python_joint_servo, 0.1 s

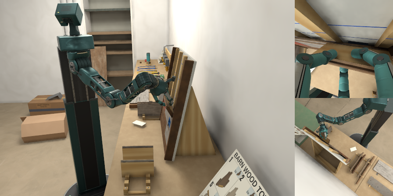R joints -23 58 72 79 -108 112, 500 375 1161, -11 52 -84, 60 -64 -48, 28, tips 0 -24 152, 22 13 153, -15 9 157. Torso joints 698. Base. Camera 1471 -196 1589, -85 40 -34, 43 90 -2
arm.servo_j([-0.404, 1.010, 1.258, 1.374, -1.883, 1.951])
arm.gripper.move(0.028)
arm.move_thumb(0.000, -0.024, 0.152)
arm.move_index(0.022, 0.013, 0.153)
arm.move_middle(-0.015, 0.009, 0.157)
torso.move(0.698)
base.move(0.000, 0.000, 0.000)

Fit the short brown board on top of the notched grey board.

arm.servo_j([-0.407, 1.034, 1.200, 1.358, -1.878, 1.919])
arm.gripper.move(0.013)
arm.move_thumb(0.000, -0.019, 0.150)
arm.move_index(0.016, 0.009, 0.151)
arm.move_middle(0.004, -0.002, 0.147)
